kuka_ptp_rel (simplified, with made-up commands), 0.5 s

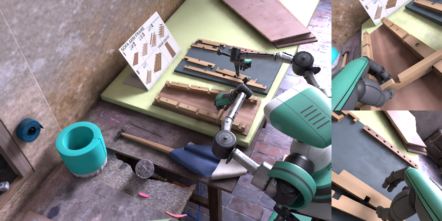R joints 138 45 -117 70 73 -98 105, 674 -427 104, 0 -1 -100, 7 -100 1, 40, tips 16 19 124, 24 74 125, 6 74 125, -10 40 66, -22 39 60. L joints 123 0 -91 80 58 -87 94, 615 -139 90, 8 -7 -99, -98 -18 -7, 7, tips 15 -35 124, 23 -57 126, 6 -57 126, -10 -43 56, -22 -42 51. Torso joints 61. Base. Camera -70 985 1445, 49 -50 -71, -79 -60 -12

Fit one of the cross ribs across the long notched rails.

L: PTP_REL {A1 -0.98, A2 0.20, A3 -0.65, A4 0.59, A5 -0.91, A6 0.44, A7 0.78}
L: GRIP(0.0)
